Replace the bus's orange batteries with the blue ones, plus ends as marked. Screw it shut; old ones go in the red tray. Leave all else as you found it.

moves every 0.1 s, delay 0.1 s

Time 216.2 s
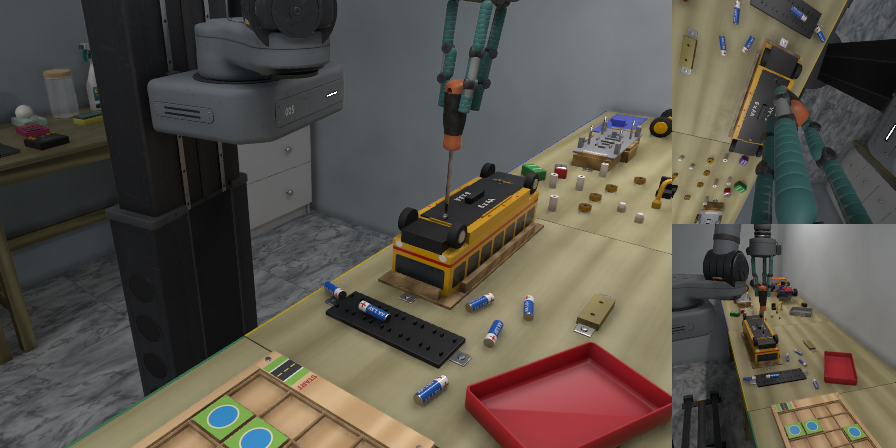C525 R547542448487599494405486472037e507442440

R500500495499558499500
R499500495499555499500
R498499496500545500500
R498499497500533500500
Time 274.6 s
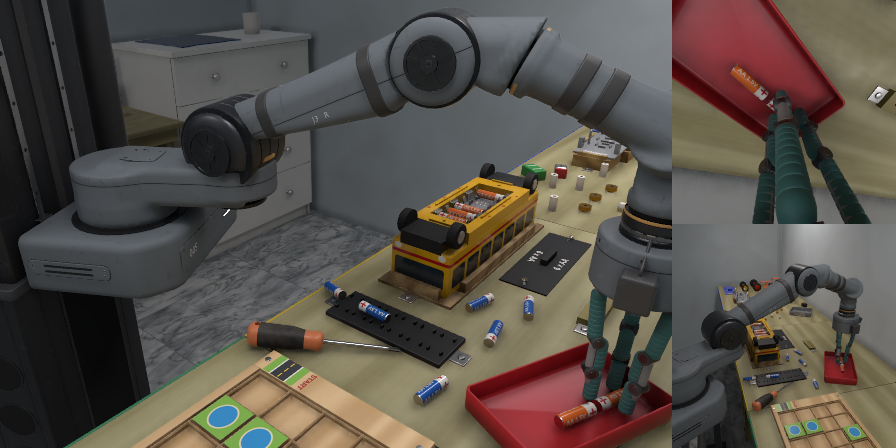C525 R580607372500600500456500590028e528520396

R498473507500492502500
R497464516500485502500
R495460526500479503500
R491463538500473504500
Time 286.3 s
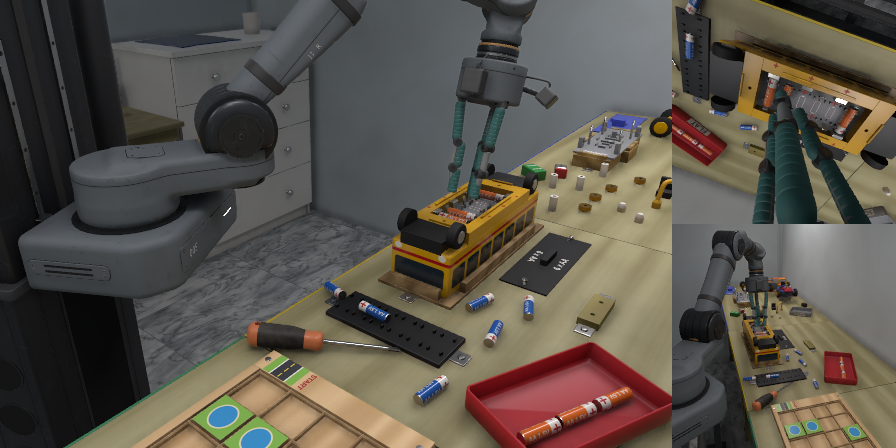C525 R554581460483597480464513592029e512498457

R498514496
R498517496
R498515496e501500496
R498511498e501500496
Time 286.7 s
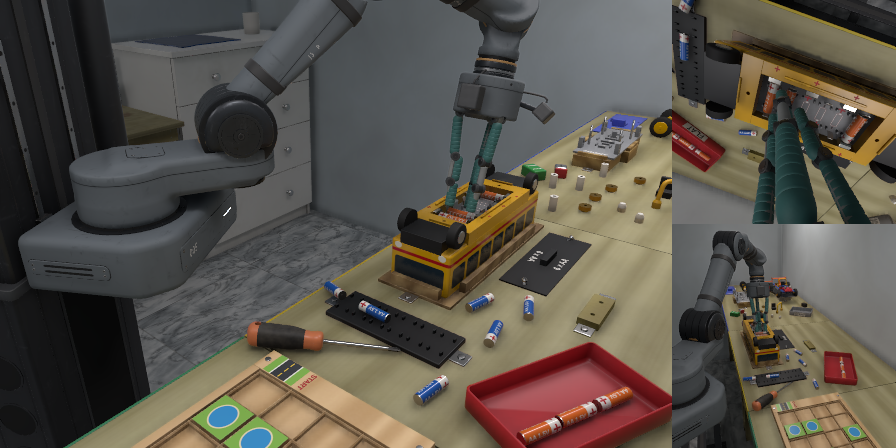C525 R553587458483597480464513592029e513498457

R498506498
R499504499
hold
hold
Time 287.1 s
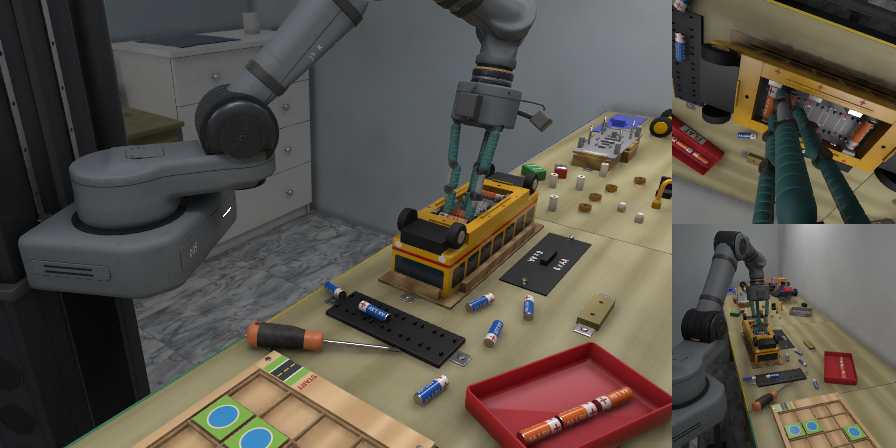C525 R553589458484597480464513592029e513498456

R499502500500500500490
R499502500500500500490
R500502500500500500490
R500502500500500500476
hold
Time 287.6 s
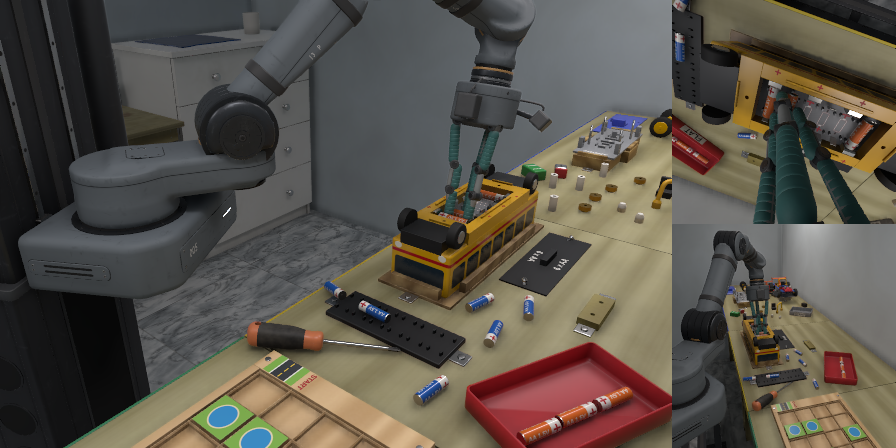C525 R553589458484597480464513592023e512498456

hold
hold
hold
hold
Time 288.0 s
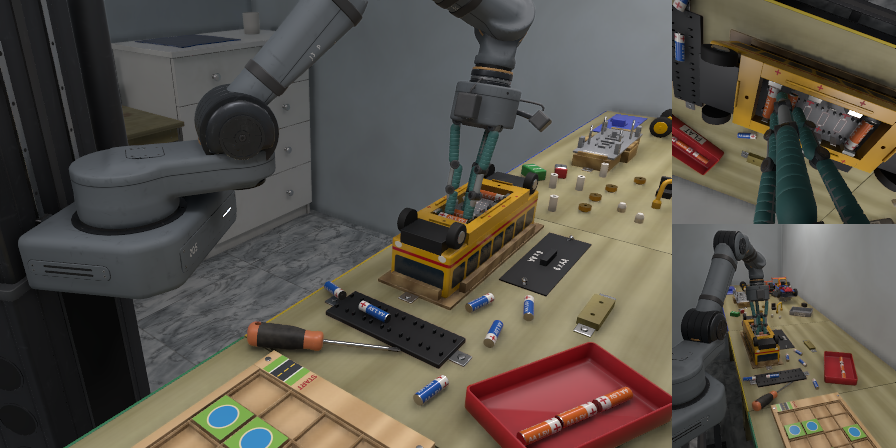C525 R553589458484597480464513592022e512498456

R500500500
R500499500
R500496500
R500491500
R500486500
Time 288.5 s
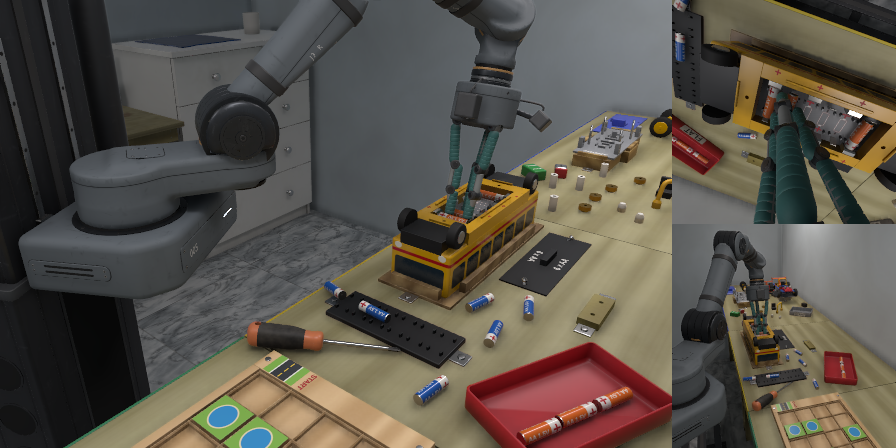C525 R553589458484597480464513592021e512498456

R500483500
R500484500
R500488500
R500494500
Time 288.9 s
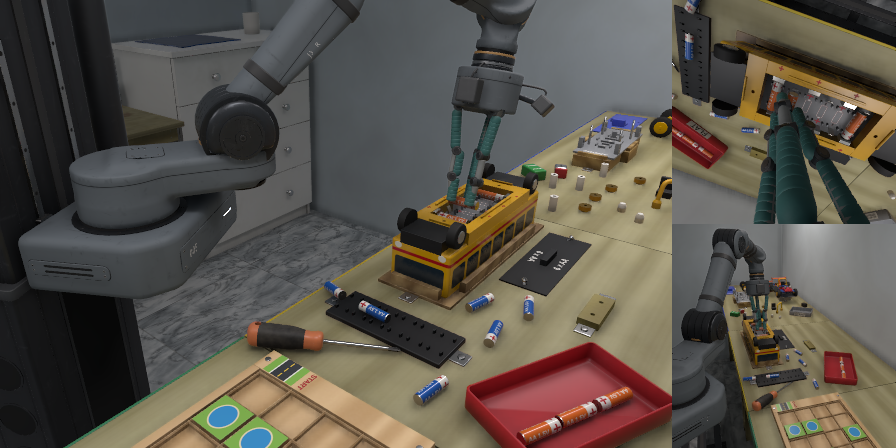C525 R553582458484597480464513592021e511496455

hold
hold
hold
R500495498501498500500
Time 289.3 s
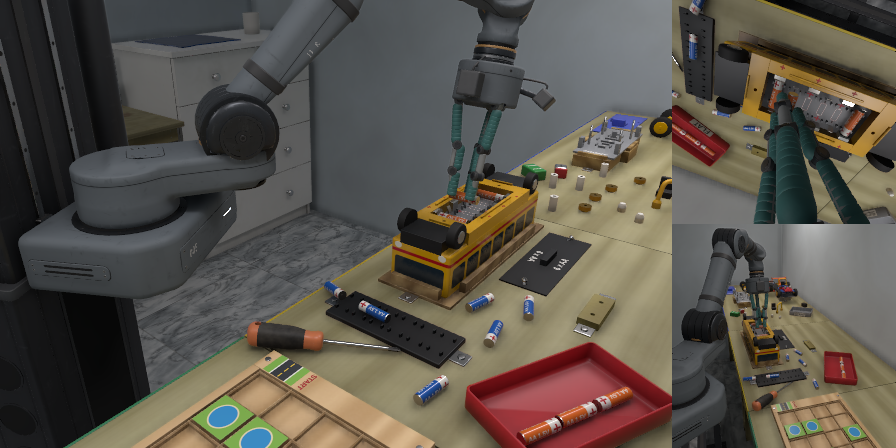C525 R553581458484597480464513592021e511496455

R501490494501496500500
R502487483502492501500
R504487472503487501500
R506492457504481500500
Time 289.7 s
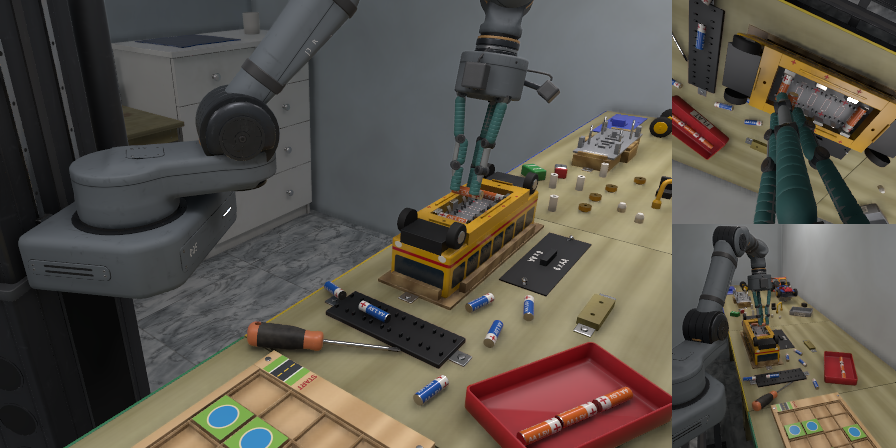C525 R554577453485597480455511589021e509495453

R507497446504478500500
R508502439504478500500
R509506437503479499500
R509510438502479499500
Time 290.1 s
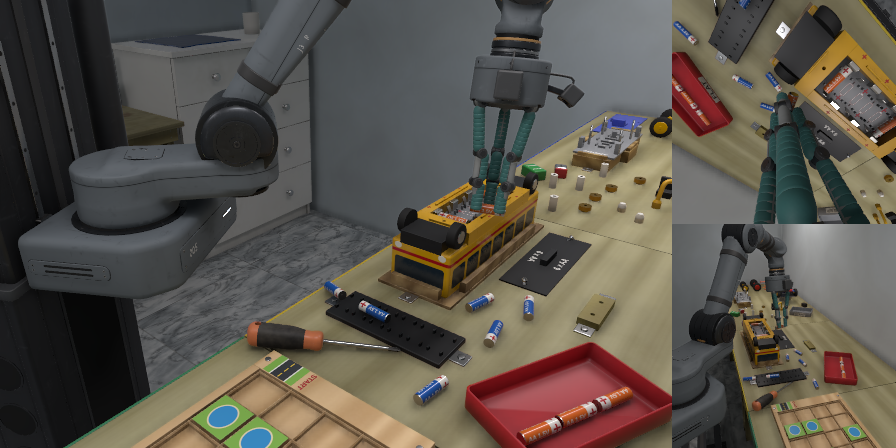C525 R557576426492598483427506568021e506490435

R508511439502480499500
R509513439501480499500
R509516439501480498500
R508520440500480498500
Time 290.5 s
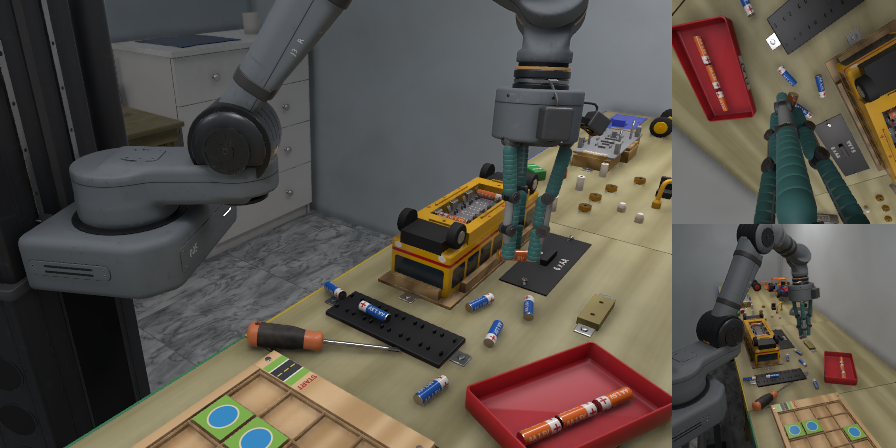C525 R561582400499599483410506544021e507490420

R507523442499481498500
R507529449499481498500
R506535457498482498500
R505537469498486498500
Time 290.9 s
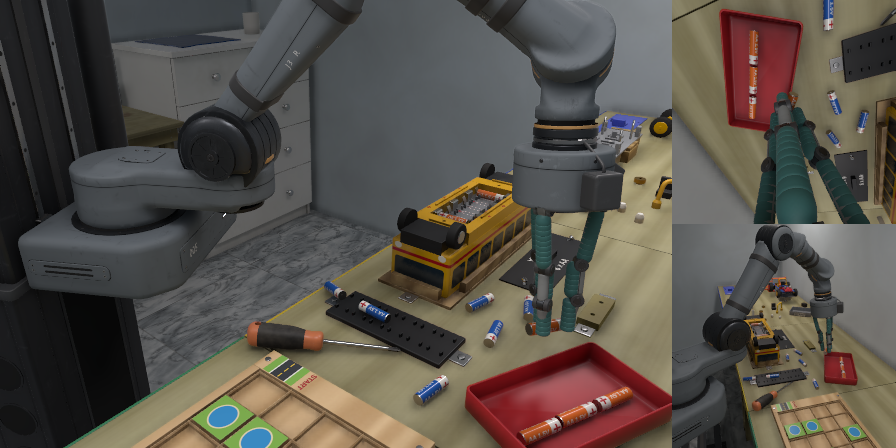C525 R563595377505598482402508517021e510494406

R503536482499490498500
R501529492499494498500
R500520498
R500511501
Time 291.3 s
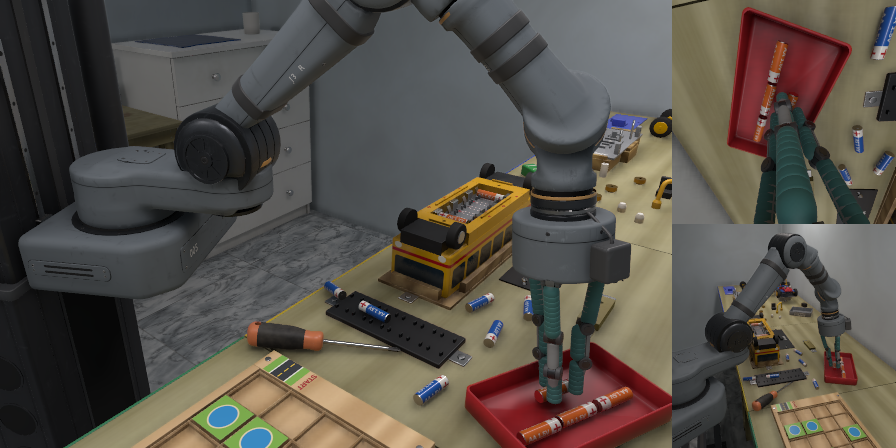C525 R564607372509598482401511507021e514498401

R500505501500500500510
R500504501500500500507
hold
hold
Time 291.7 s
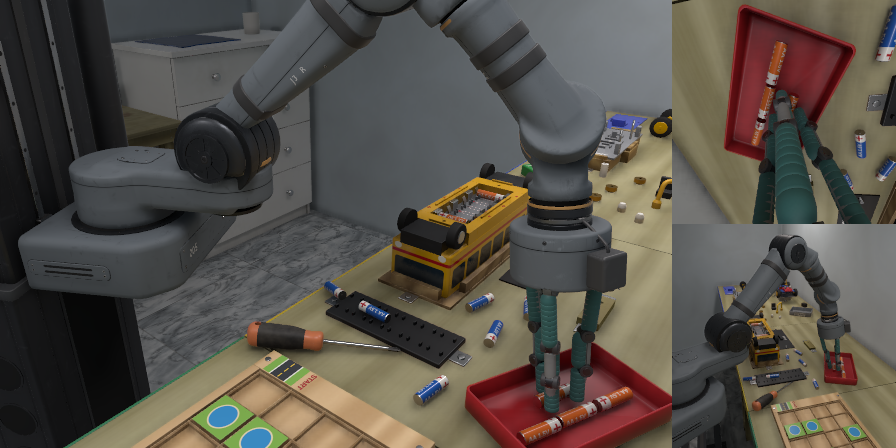C525 R564608372509598481401511507028e515499401

hold
R501502500
hold
hold
hold
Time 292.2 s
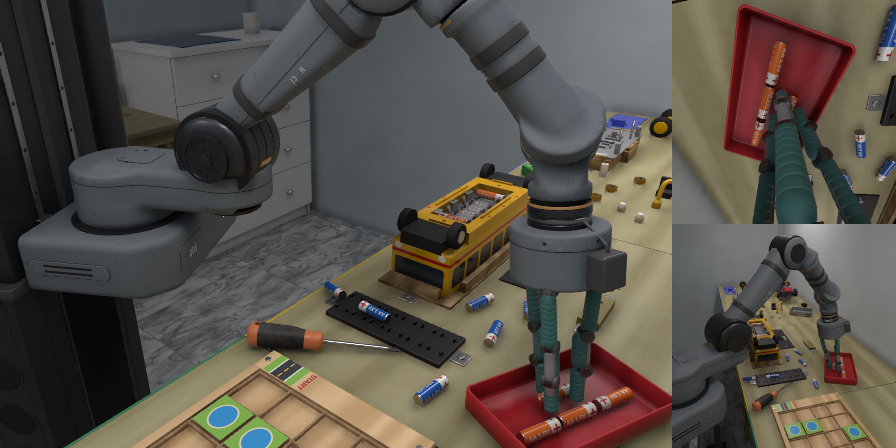C525 R564608372509598482401511507028e515499401

R500498501
R500493502
R500482504500502501500
R499471508500504502500
R498462517499507503500
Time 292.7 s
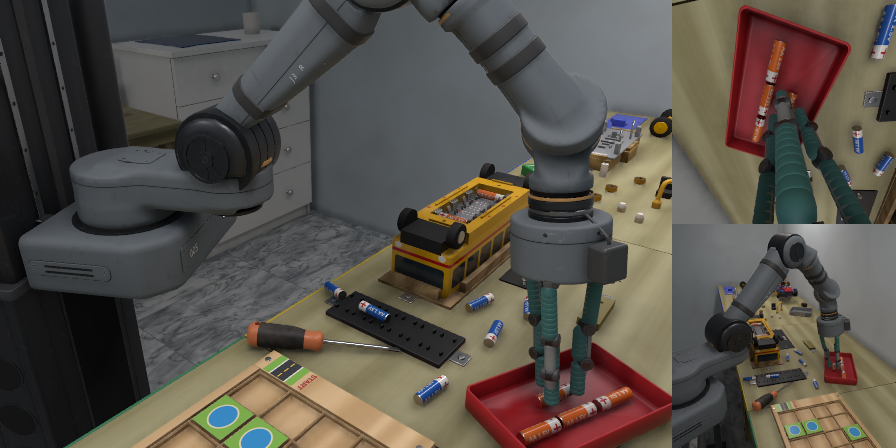C525 R564603373508598481401510509029e512496403

R496459527499511504500
R495461540498515505500
R493467549498517505500
R493474556497518505500
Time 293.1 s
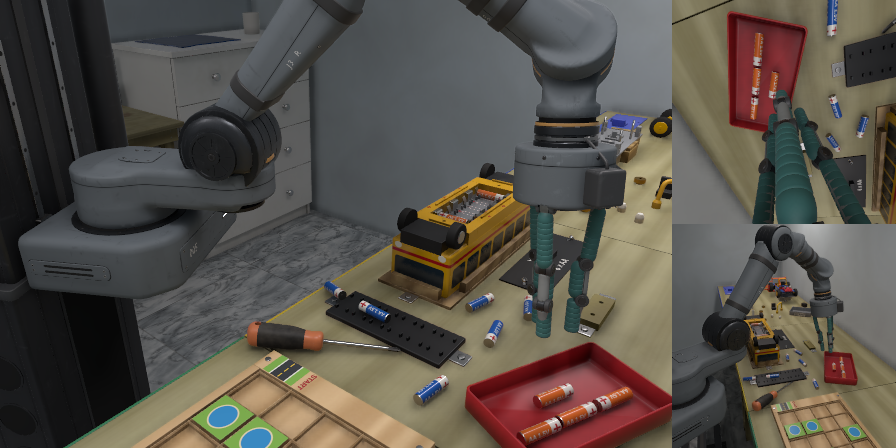C525 R562586386500598479404505526029e509492415

R491480559495519505500
R491485561494519504500
R491489563494520503500
R491492563493521502500
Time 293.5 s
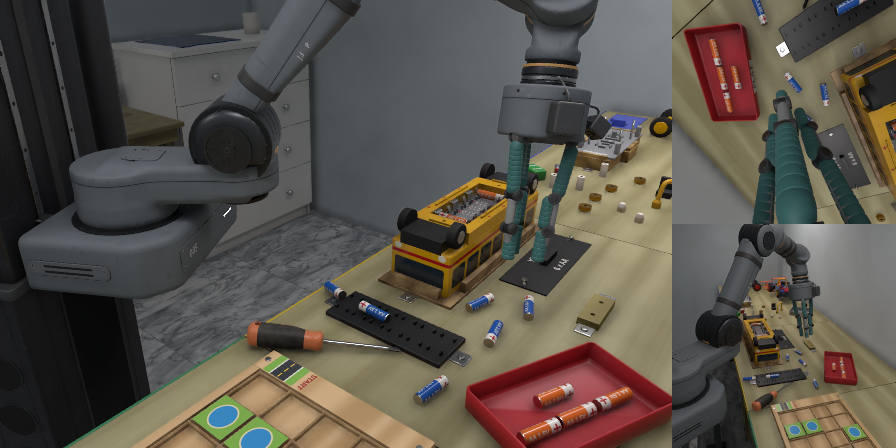C525 R559579408490596475412503548029e510492428

R491495562492521501500
R490498562492522500500
R490501560491523499500
R492504554491522498500
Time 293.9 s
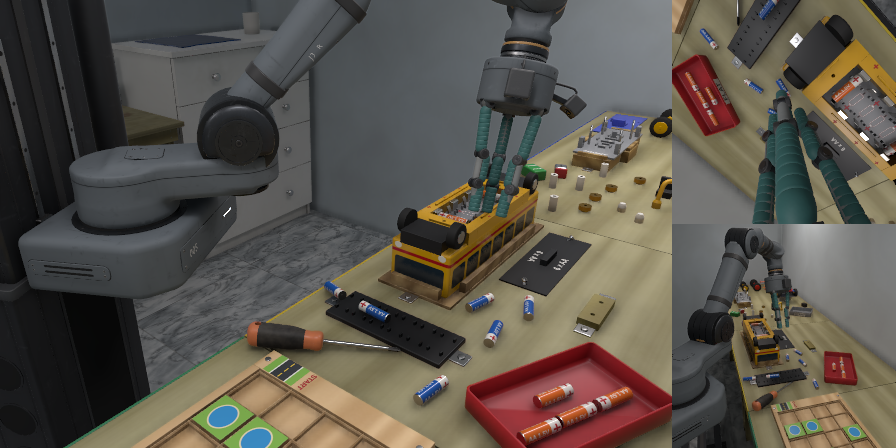C525 R555576438479593470435510576029e515498450

R493506545492521498500
R495506531494517498500
R497505518496511498500
R499503508498505499500
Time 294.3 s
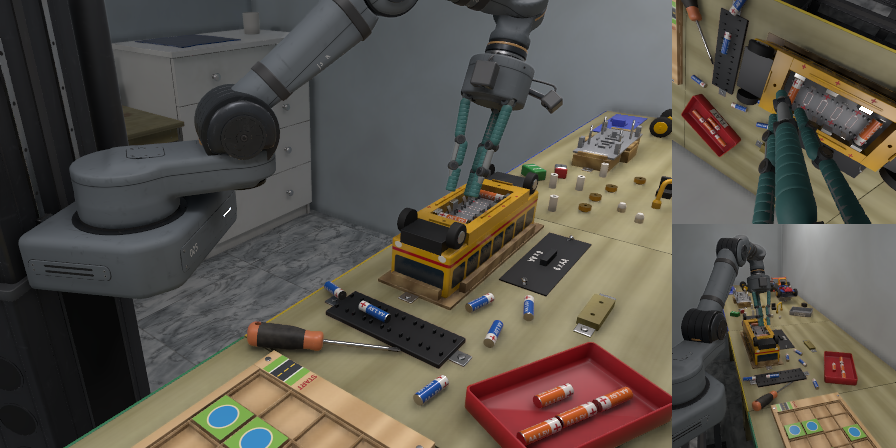C525 R552578455473590466459521589029e518505461

hold
R500500500
hold
R499501499
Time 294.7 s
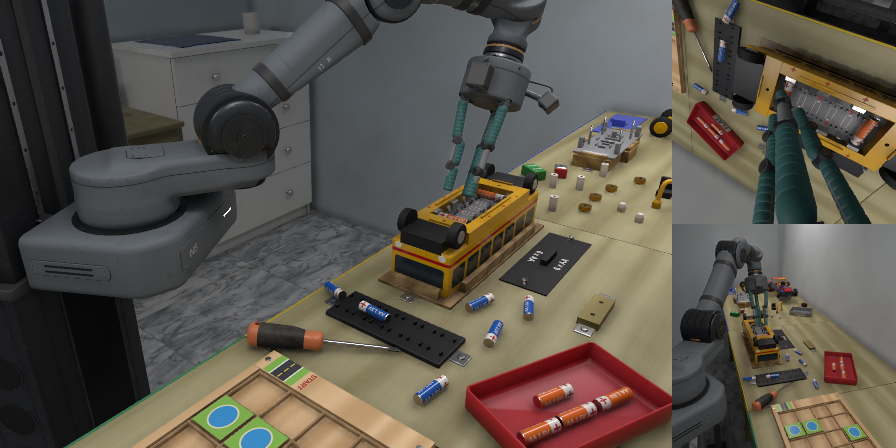C525 R552579457472590466461522589029e518506462

R498505498
R497510496
R496515495
R495517494
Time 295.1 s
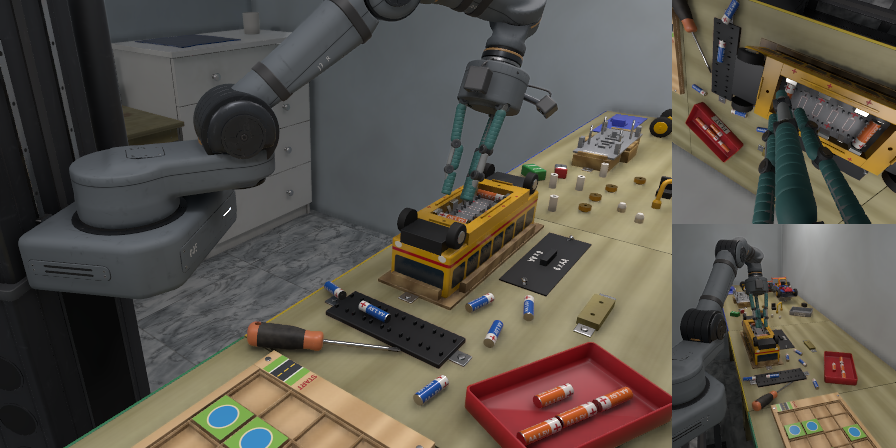C525 R551581456472590466461522589029e518505461

R495515495
R496510496
R497505496
R497502496
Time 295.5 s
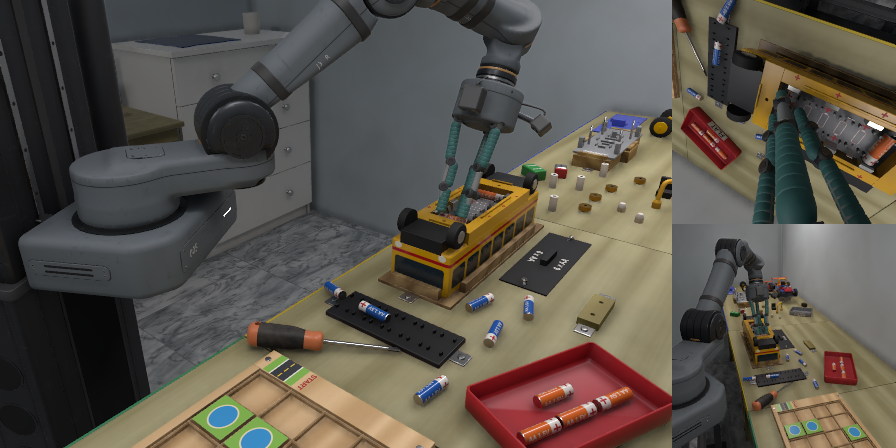C525 R549587454472590466461522589029e517504460

R497500496
R497499496
R497498496
R497497496
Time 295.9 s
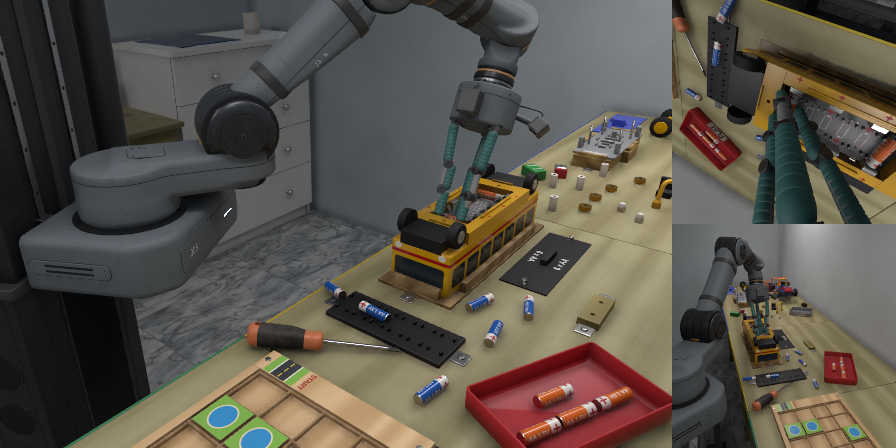C525 R549588453473590466461522589029e516502460

R497496496
R497495496
R497496495
R497497495
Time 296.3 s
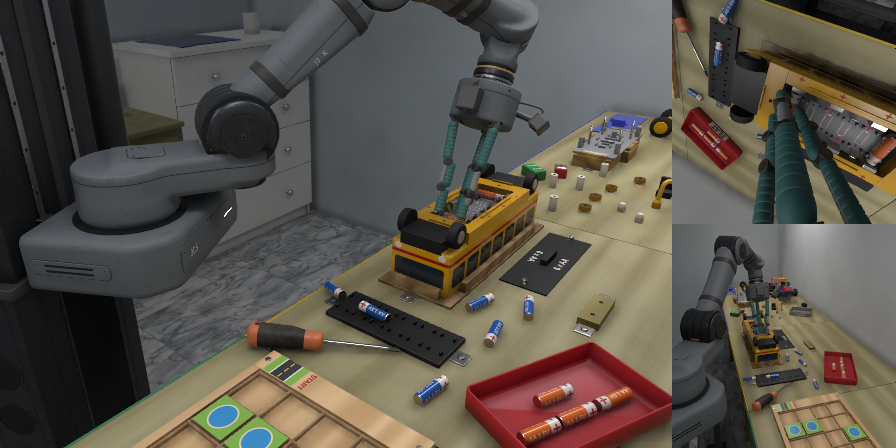C525 R548586453473590467461522590029e515502459

R497498496
R498498497
R500498500
R503498503
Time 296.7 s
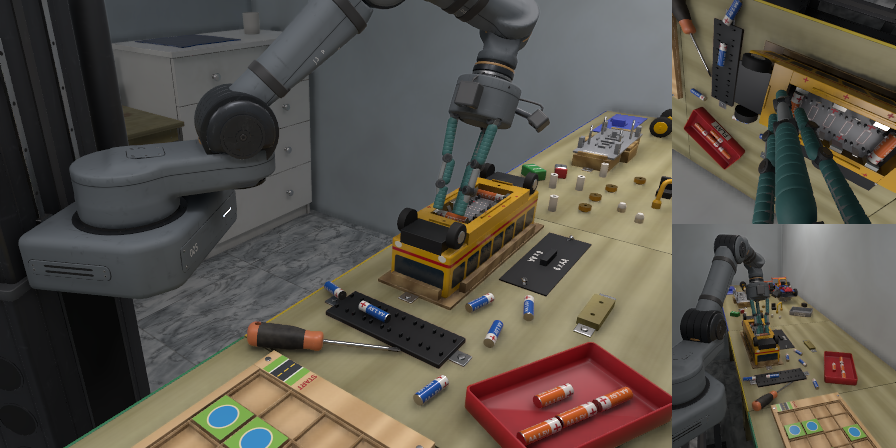C525 R548585452473590466461522590029e515501459

R505499506
R504499506
R502499503
hold
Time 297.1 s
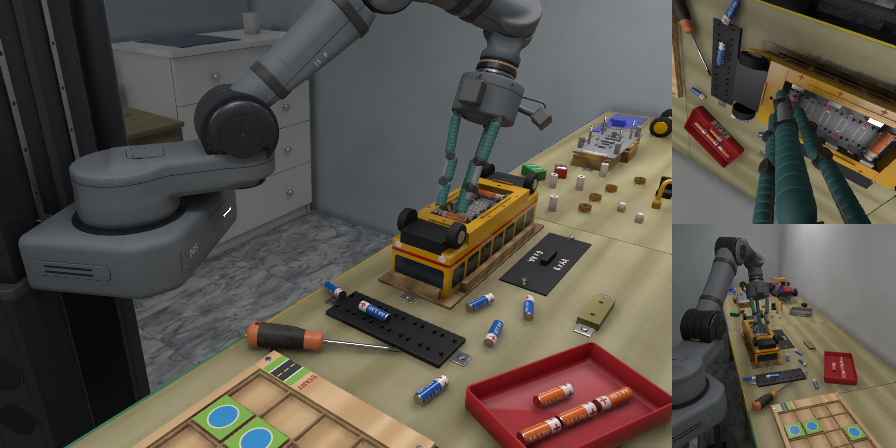C525 R549584454472590466461522589029e516503460

hold
R500501500
R500503499
R499505499
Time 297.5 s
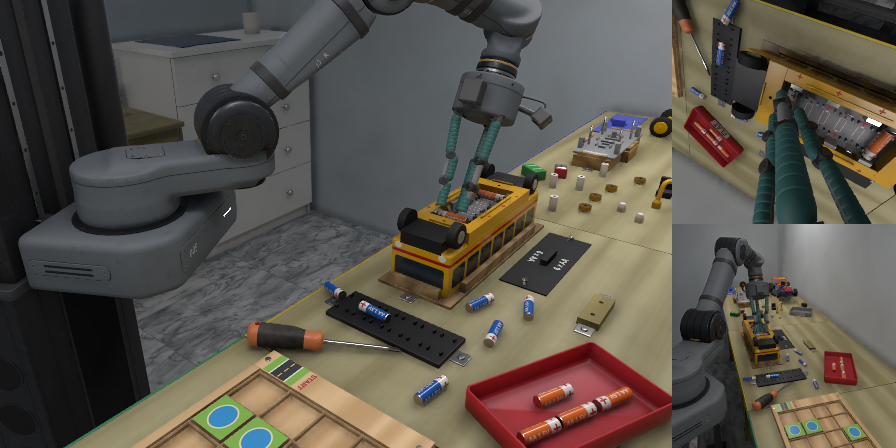C525 R549584454472590466461522589029e516503460

R498506498
R498506498
R499505499
R499504499
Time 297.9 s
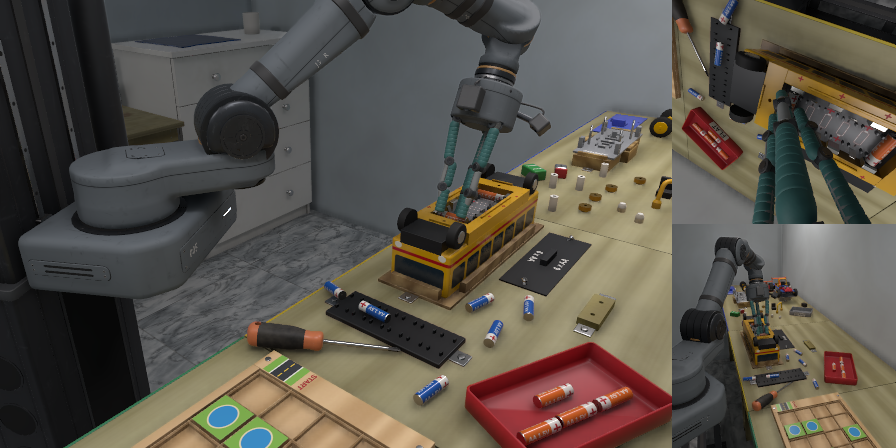C525 R549587453472590466461522589029e516503460

R499503499
hold
R500501500
hold
R500501500500500500472
hold
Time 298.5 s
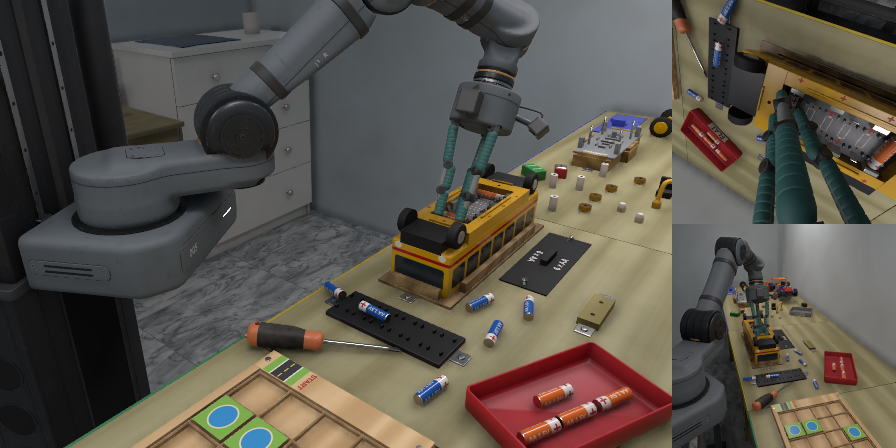C525 R548588453472590466461522589028e516503460

hold
hold
hold
hold
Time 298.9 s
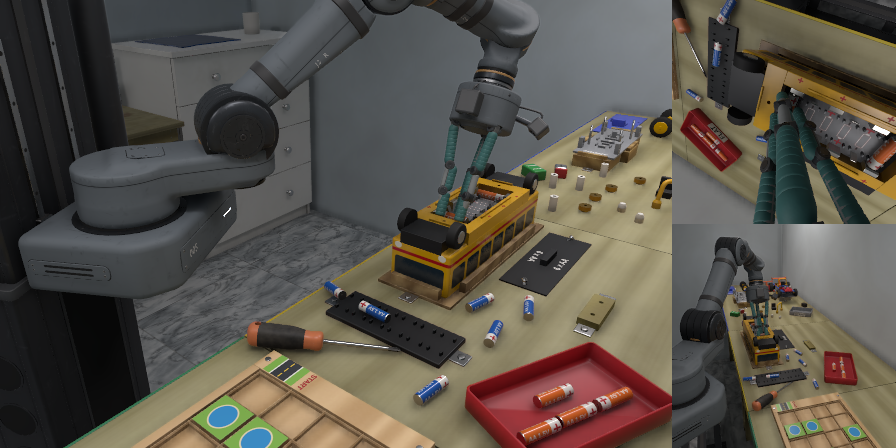C525 R548588453472590466461522589023e516503460

hold
hold
R500499500
R500498500
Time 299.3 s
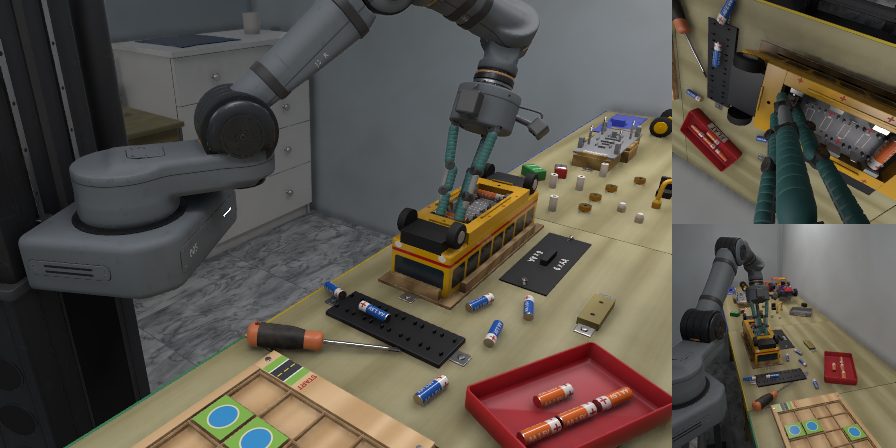C525 R548588453472590466461522590022e516503460

R500495500
R500492500
R500489499
R500485500
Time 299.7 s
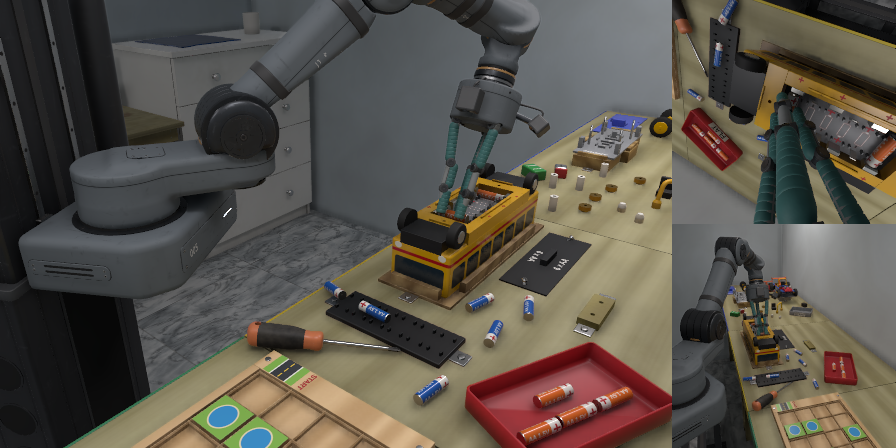C525 R548586453472590466461522590021e516503460

R500484500
R500487500
R499492500
hold
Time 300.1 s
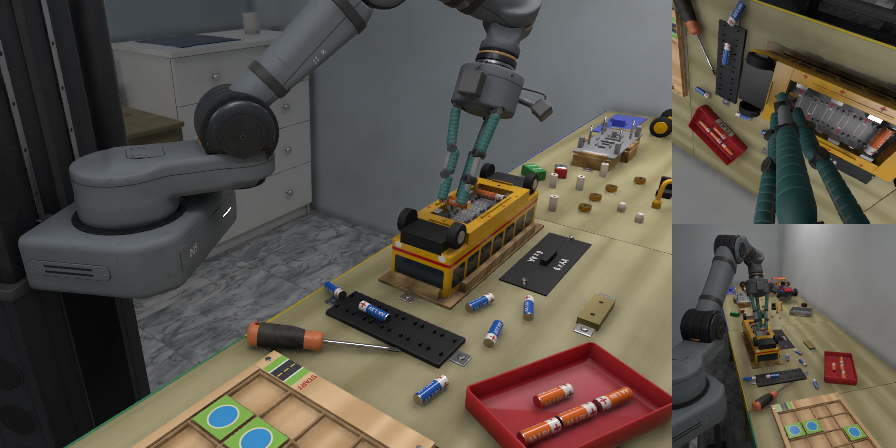C525 R548580453473590466461522590021e515501459

R500499500
hold
hold
R501495498501499500500
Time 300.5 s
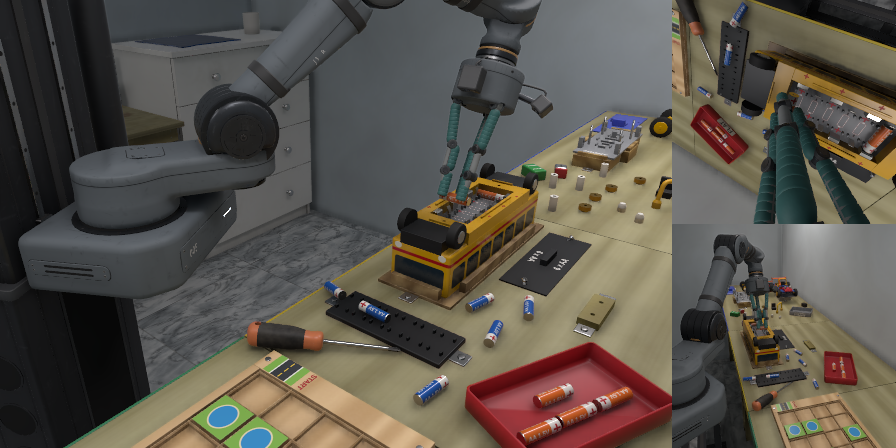C525 R548579453472590466461522589021e515501459

R502490495502497500500
R505487486504492501500
R509488476507486502500
R514493463509481502500
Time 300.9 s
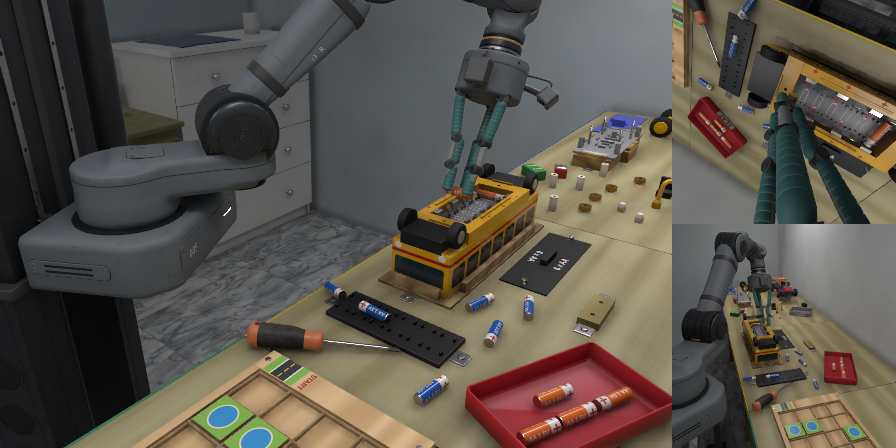C525 R551575447475592468450516585021e513498454

R519498453510479502500
R521504447510478501500
R522508445509478499500
R522511444508479498500
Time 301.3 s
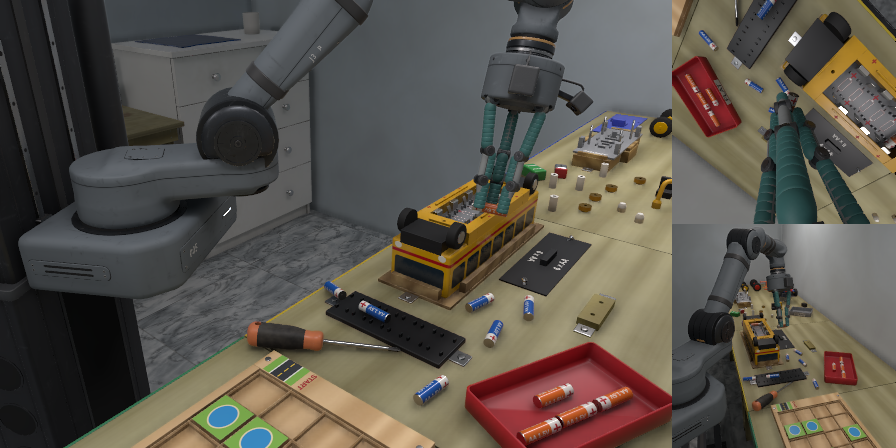C525 R558575428482595474428505569021e514496442

R522512444507479497500
R522515445506480497500
R521517447505480496500
R521522448504480496500
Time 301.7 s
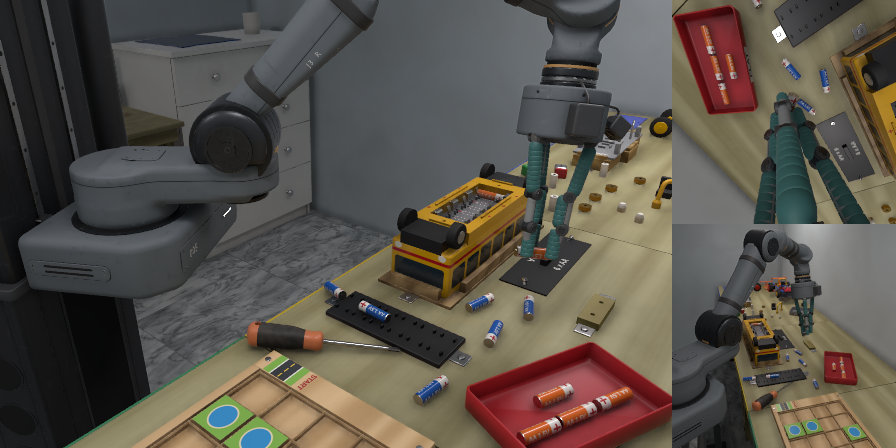C525 R567581404492597479411502545021e516496426

R519526450502481495500
R518532456501482494500
R514536465500483494500
R510537476500487496500
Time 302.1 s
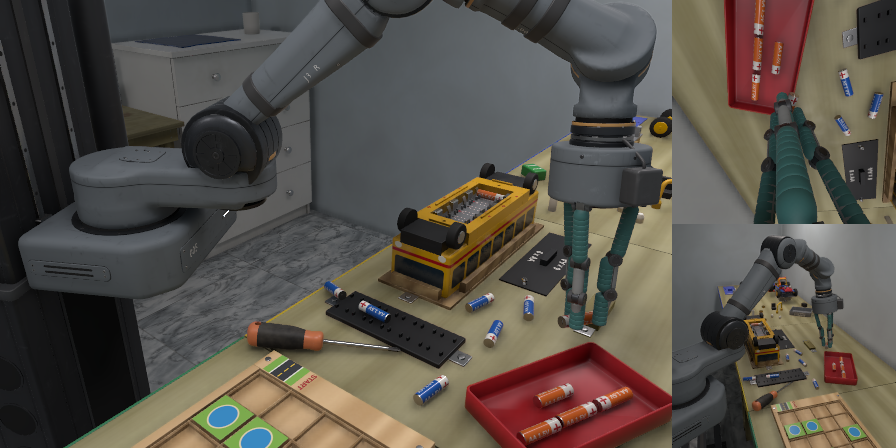C525 R575595382505598481401508515021e519501409

R506535486500491497500
R503528494499495498500
R501519499
R500510502
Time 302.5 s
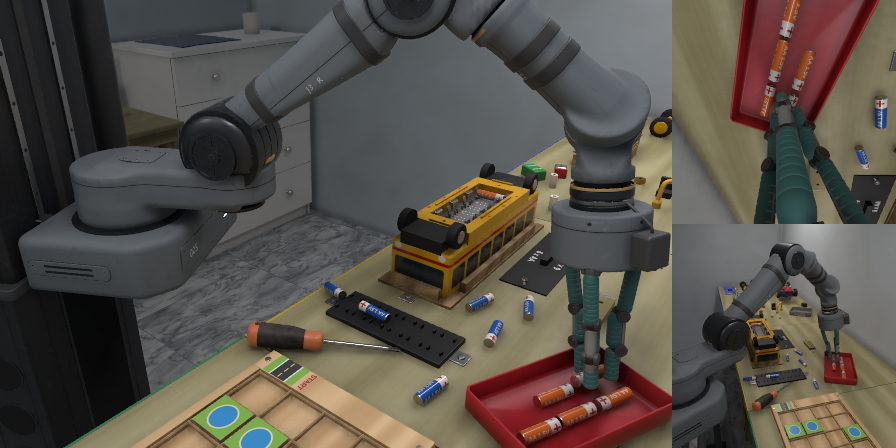C525 R577607378509598481401510507021e522505406

R500506501500500500510
R500502501501500500507
hold
R500502501
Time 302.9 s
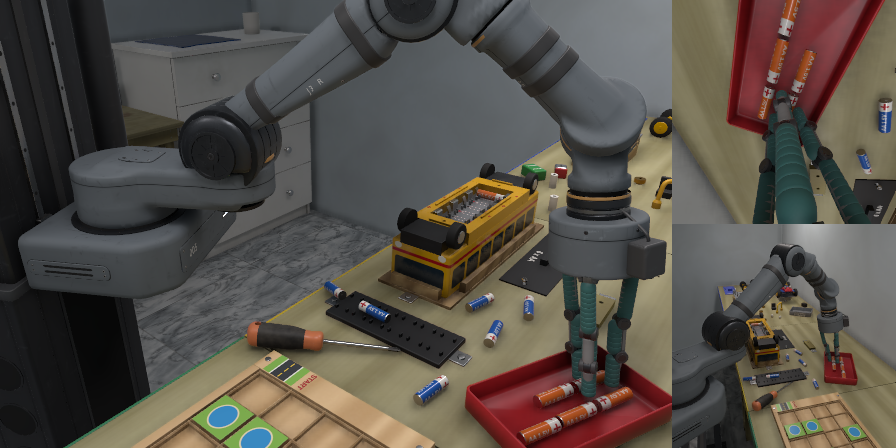C525 R577608378509598482401511507031e522506406

hold
hold
R500502500
hold
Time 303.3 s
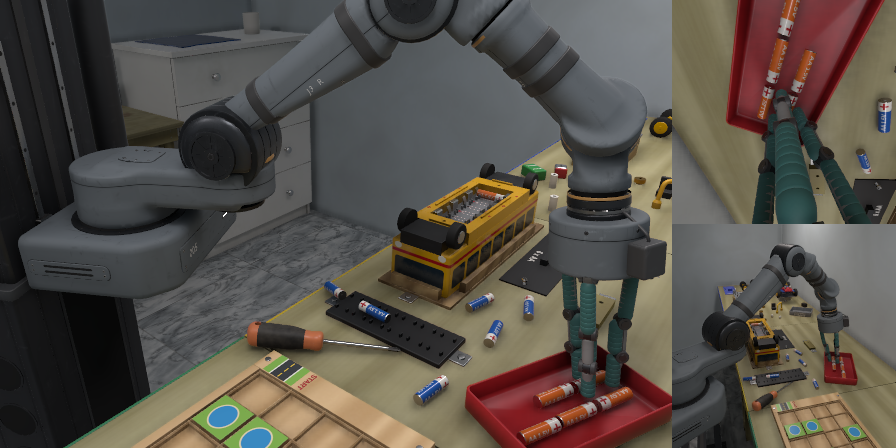C525 R577608378509598482401511507028e522506406

hold
R500499501
R499494502
R499482505500496500500
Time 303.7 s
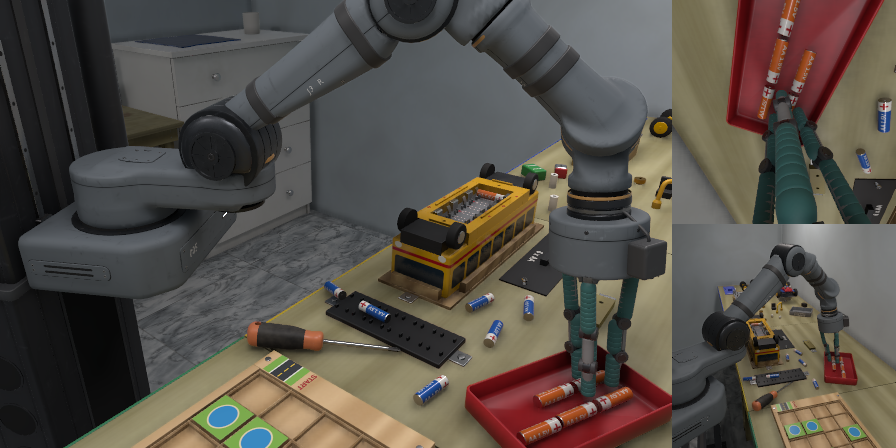C525 R577608378509598482401510507028e522506406

R499471509501492500500
R498464517502485500500e481480503
R497461526503478500500e477477505
R496463538503472499500e476477510
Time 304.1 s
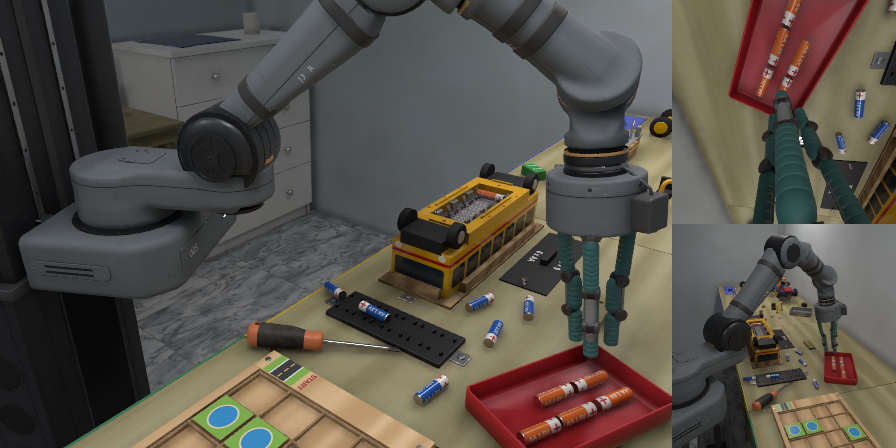C525 R576595384513598485401511490029e517499407

R495467549504469498500
R494475556504467498500
R494480559503467498500
R494485561502468497500
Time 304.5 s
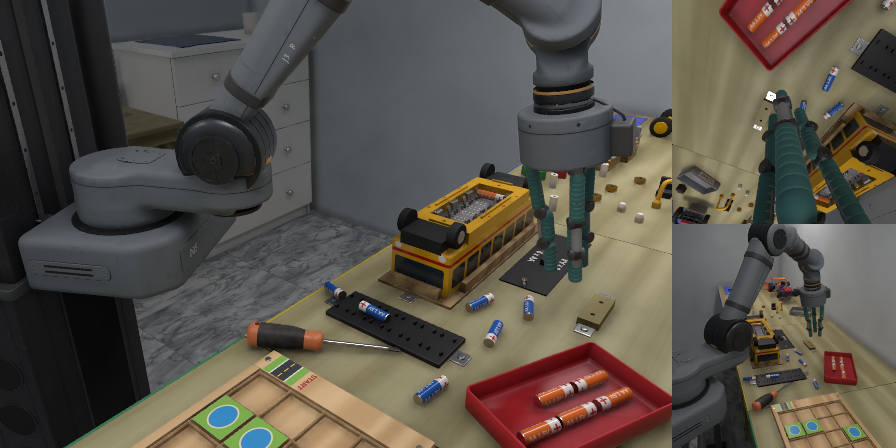C525 R574582405520598497416515448029e506490413

R494488563502468497500
R494491562502469496500
R494493562502469495500
R494495563502469494500
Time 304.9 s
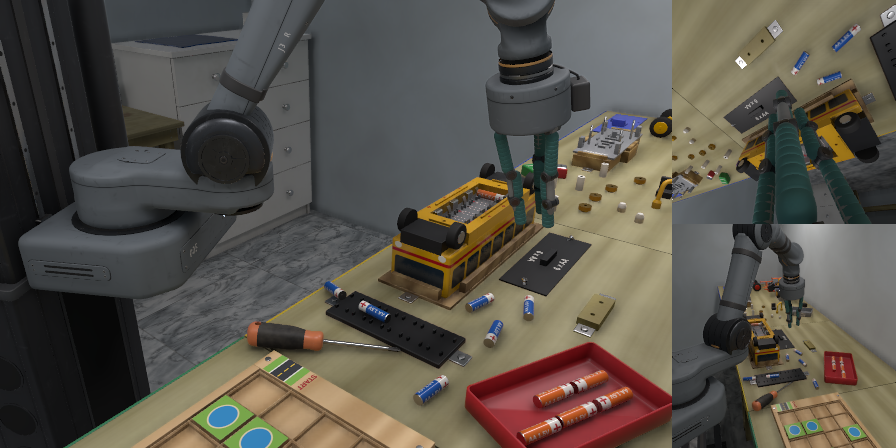C525 R571577431524597509450520416029e499486420

R494497563502468493500
R494500561501467492500
R494502560501467491500
R495504554501469491500
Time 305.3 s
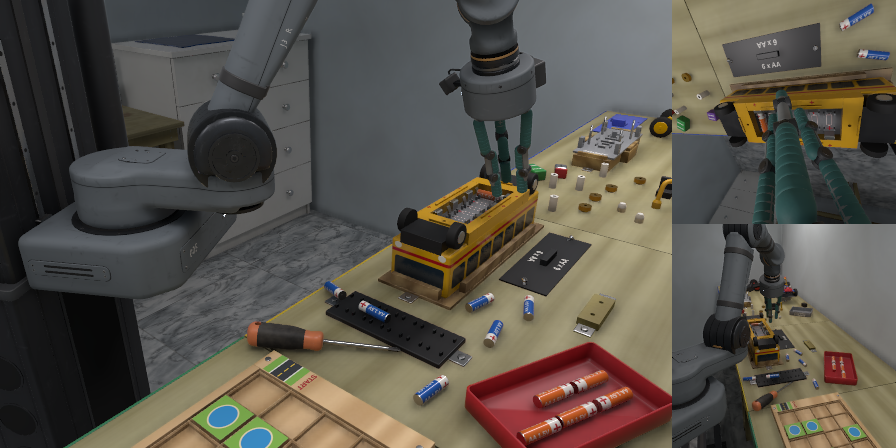C525 R569576461528593524504524403029e496485429

R496506543501472492500
R498506528501478493500
R499504516501486495500
R500502507501493498500
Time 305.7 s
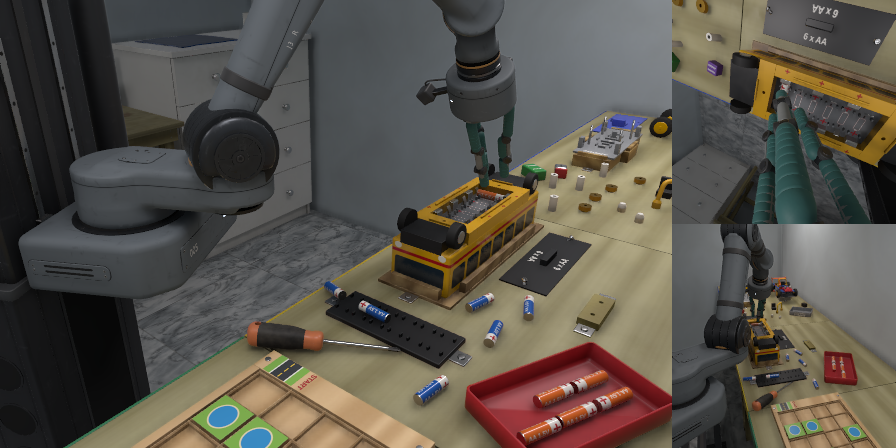C525 R567579475528590533537521410029e498486431

R500501502501498499500
hold
hold
hold
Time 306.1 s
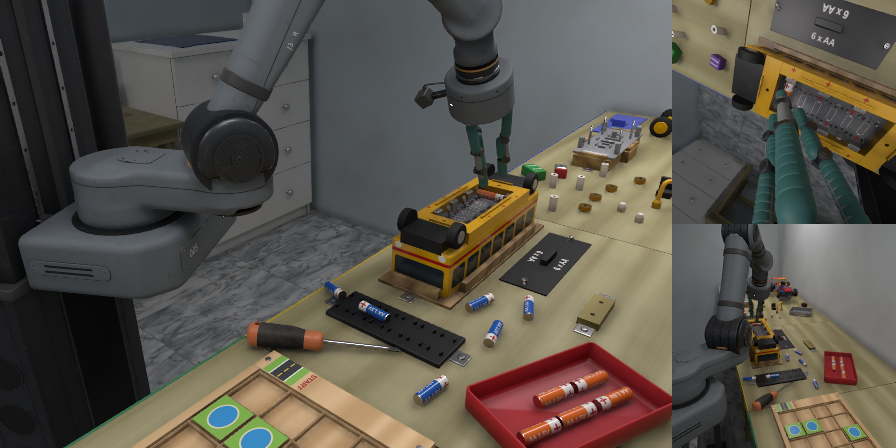C525 R567579476528590534539522411029e498487431

hold
R502505501
R503511503
R505516506
R505518507
